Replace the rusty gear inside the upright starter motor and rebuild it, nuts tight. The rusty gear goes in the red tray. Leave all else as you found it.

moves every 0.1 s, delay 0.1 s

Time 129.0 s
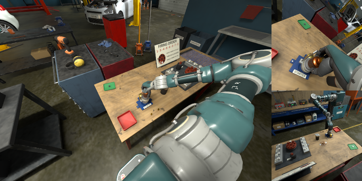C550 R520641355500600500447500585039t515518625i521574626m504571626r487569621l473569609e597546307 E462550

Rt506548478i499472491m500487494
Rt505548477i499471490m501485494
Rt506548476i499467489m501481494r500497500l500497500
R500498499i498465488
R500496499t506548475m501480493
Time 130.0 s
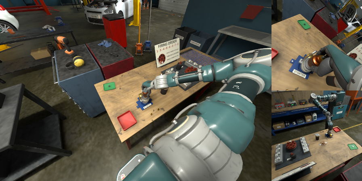C550 R520639355500600500447500585034t517524624i520575626m502570625r487565622l473567610e597544306 E462550

R499492499
R499493498
R500495498t504550472m503482493
hold
hold
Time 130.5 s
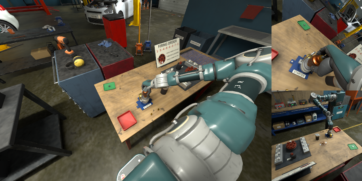C550 R520637355500600500447500585034t517524624i520575626m502571626r487565622l473567610e597543306 E462550

Rt503550473
R500499498
R500501498
R500503498
R501504499
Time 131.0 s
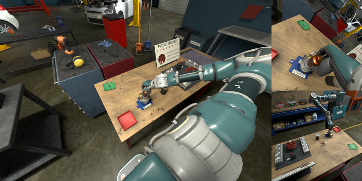C550 R520638355500600500447500585034t516524624i520575626m503571626r487565622l473567610e597543306 E462550

R501504499
R501504498t503549473
R500502498
R500500498
hold
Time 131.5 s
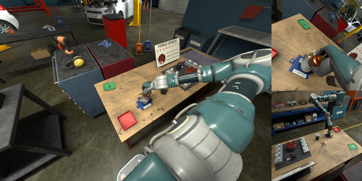C550 R520641355500600500447500585034t514524624i521575626m503572626r487565622l473567610e597545306 E462550

hold
R500500499t504542481i499469490m502483494
Rt501517496i500488498m501493498
R500500498t500499500i500501500m500501500
Rt500499500i500501500m500501500r500502500l500502500
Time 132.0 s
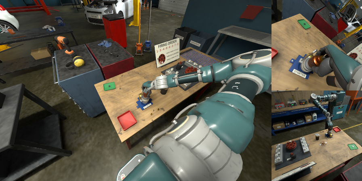C550 R520641356500600500447500585036t513523624i521575626m503572626r487565622l473567610e597545307 E462550

Rt500499500i499502500m500502500r500503500l500503500
Rt500499500i499502500m500502500r500504500l500504500
Rt501496500i500505500m500505500r500506500l500506500
Rt501489499i500509499m501509499r500514500l500514500
Rt502489500i500509499m501509499r500514500
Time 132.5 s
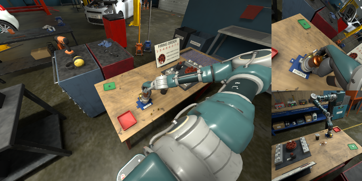C550 R520641355500600500447500585045t514519624i521580626m503577626r487570622l473572610e597545306 E462550

Rt501493500i500504499m501505499r500511500
Ri500499500l500505499
Ri500496500m500499500
Rt500501500l500502500
R498499498
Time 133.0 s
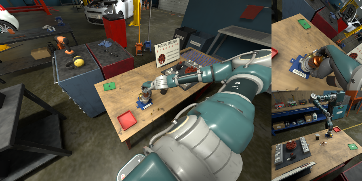C550 R520641355500600500447500585059t515510624i521584625m504583625r487584622l472585609e597545306 E462550

R497499498
R495499498
R496499498
R497499498
hold
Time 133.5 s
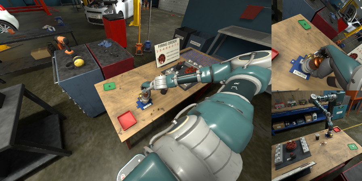C550 R519641355500600500447500585057t515511624i520583625m504583625r487584622l473586609e597546307 E462550

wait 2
Rt500506500i501495500m500495500r500495500l500496500
Rt500511500i501489500m500489500r500489500l500490500
Rt500512500i500488500m500488500r500488500l500489500
Rt500511500i500488500m500488500r500487500l500490500
Rt500497500i500489500m500497500r500489499l500489500
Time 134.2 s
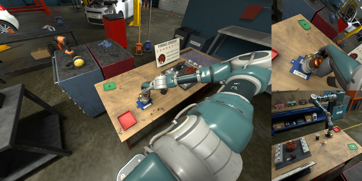C550 R519641355500600500447500585040t515519624i521574625m504574625r487574622l473577609e597547307 E462550

Rt501516496i500494498m501496498r500497499l500496500
Rt504537487i499486495m501492496
Rt505547481i499483493m501490496r500503500
R500498498t504536488i499483495m500489497
R499496499t503533489i499479494m500484496r500498500l500498500
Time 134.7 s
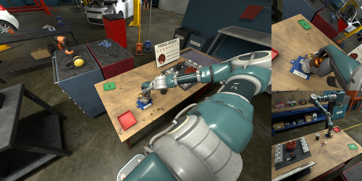C550 R519641355500600500447500585035t515523623i522572625m504575625r487568621l472570609e597547307 E462550

R499494499
R499493499t504537485i498476493m501482494
R499491498t504542481i498474491m502481493
R499490498t505546477i498472490m502480492
R499490498m502480493r501494498
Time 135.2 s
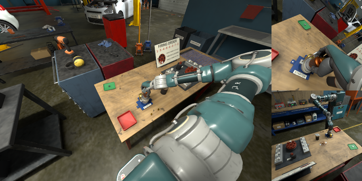C550 R519639355500600500447500585034t516523624i521571625m503574626r487566621l472568610e597545306 E462550

R500488499t505546478
R500490498
hold
R499497498
hold
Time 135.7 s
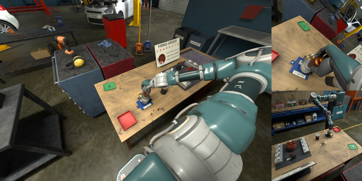C550 R519636355500600500447500585034t516523624i520571625m503574626r488564621l472568610e597542306 E462550

hold
R500492498
R500486498
R499482498
R499480498t503546478r500496499
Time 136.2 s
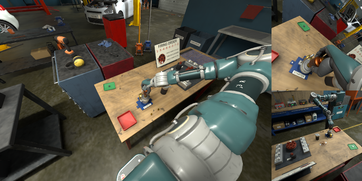C550 R519634355500600500447500585034t517523624i520571625m503574626r488564621l472568610e597541305 E462550

R499474498
R499466498501499500500
R499457499
R501453504
R507458519t502546478m501480492r501497500
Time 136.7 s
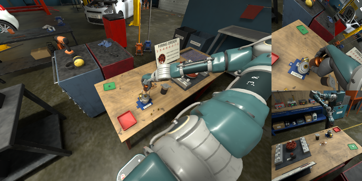C550 R519620355500600500446500584034t516523624i520571625m503574626r487564621l472568610e597530301 E462550

R515469536
R521482548r501498500
R523493552501500500500r500501500
R523503551
R522510549t502546478r500499499
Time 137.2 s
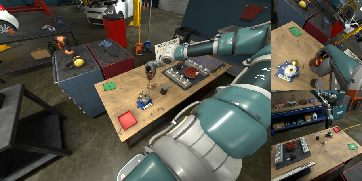C550 R527608373500600500446500584034t516523624i520571625m503574626r487565622l472568610e593520301 E462550

R521517546r501495498
R520523543i500472490r501494498
R520530538
R520536532e496600506
R517544525e486585505
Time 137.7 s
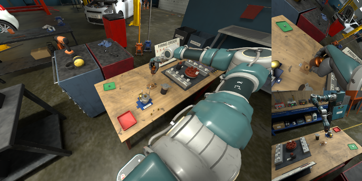C550 R537618396500600500446500584034t514523624i521571625m503574626r487566621l472568610e595550309 E462550

R510547520
R505549512501500499500
R503545507
R502536502
R501528499
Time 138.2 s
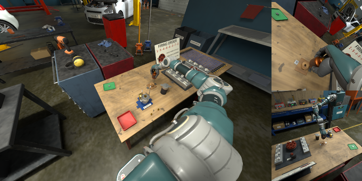C550 R542642406500600499446501584034t514523624i521571625m503574626r487565621l472568610e587580311 E462550

R500515498
R499504498
hold
hold
hold
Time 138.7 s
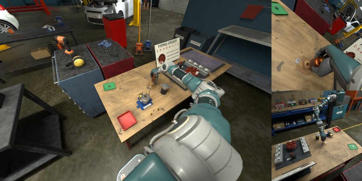C550 R542651406500600500446500584034t514523624i521571625m503574626r487565621l472568610e585585311 E462550

hold
hold
R500496498
R500495498
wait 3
R497499497
R496500497501500499500
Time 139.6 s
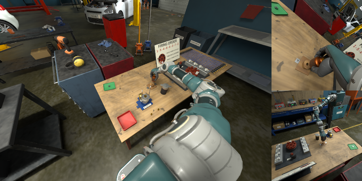C550 R542650407500600500446500584034t514523624i521571625m503574626r487565621l472568610e585585311 E462550

R494501497502500499500
R495500497
R497502497
R499503498
R500504498
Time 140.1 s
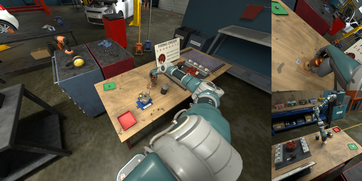C550 R540652406501600502446499584034t514523624i521571625m503574626r487565621l472568610e585586310 E462550

R500503498
R500503498
R500503498t505546478m502479491
R499503498
R500503498
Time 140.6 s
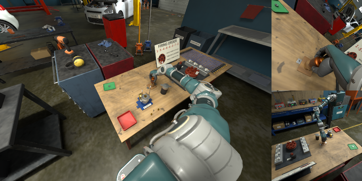C550 R540655406501600501446499584034t514523624i521571625m503574626r487565621l472568610e583588310 E462550

R500503498
R500503497
R499503497
R500503497
R500503498
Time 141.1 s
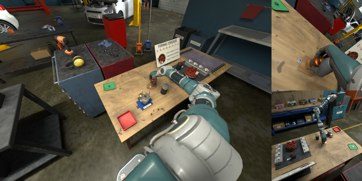C550 R540659406501600502446499584034t515523624i522571625m503574626r487565621l472568610e582590310 E462550

R500503498
hold
hold
R500498498
hold
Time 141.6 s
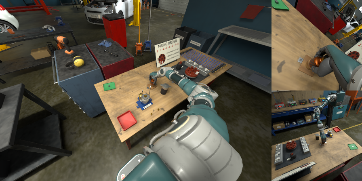C550 R540660406501600502446499584034t515523624i522571625m503574626r487565621l472568610e582591310 E462550

hold
R500499498t501525492i499486496m501489496r500498500
Rt499500500i500499500m500499500r500499500
Rt500499500i500501500m500501500r500501500l500501500
Rt500499500i500502500m500502500r500502500l500502500
R500500497t500500499i500502500m500502500r500503500l500503500
Rt500499500i500502500m500502500r500503500l500504500
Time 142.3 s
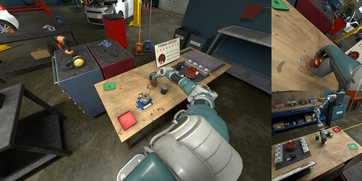C550 R540660407501600502446499584039t515520624i522573625m503576626r487567621l472569610e582591311 E462550

Rt500491500i500509500m500508500r500511500l500512500
Rt500487500i499514500m500512499r500515500l500515500
Rt500488500i499513500m501512499r500516500l500515499
Ri499506500m501505500
Rt500498500i500501500m501500500r500505500
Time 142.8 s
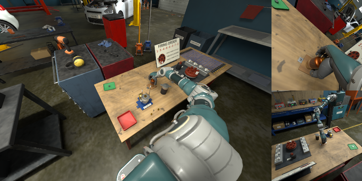C550 R540661406501600502446499584065t515508624i521587625m504589625r487584622l472587609e582591311 E462550

Ri500499500m500498500
R499494498m500498500
R499485498
R499477498
R500473498
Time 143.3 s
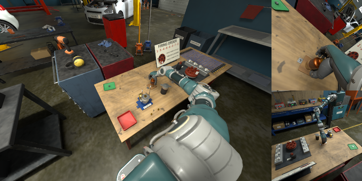C550 R540657406501600502446499584065t515507624i521587625m504587625r487586622l472589609e582590311 E462550

R499469498500500501500
R499461498
R497456493497496505500
R494454484492491510500
R490457473489487514500
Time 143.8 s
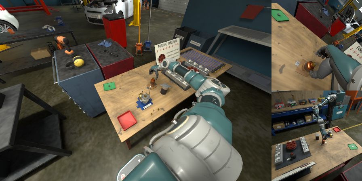C550 R539640405497600499443499582065t515507624i521587625m504587625r487586622l472589609e587581311 E462550

R487463463487486516500e511484495
R484471456486486516500
R482476453485485515500
R481481452484485514500
R481484451483486513500
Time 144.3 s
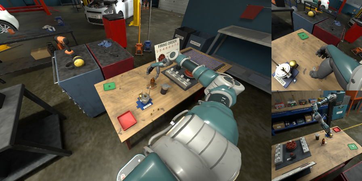C550 R532624385475593473425500567065t515507624i521587625m504587625r487586622l472589609e593574308 E462550

R481487450482486513500e501508496
R481489449482486512500e500509497
R482491453483487510500e499510497
R484494460485489508500e498511497
R489496472489492506500
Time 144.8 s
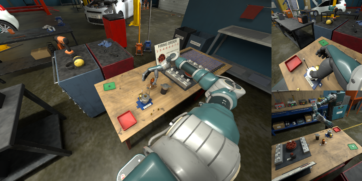C550 R523617361469575442412500548065t515507624i521587625m504587625r487586622l472589609e594576306 E462550

R495498485
hold
hold
hold
hold
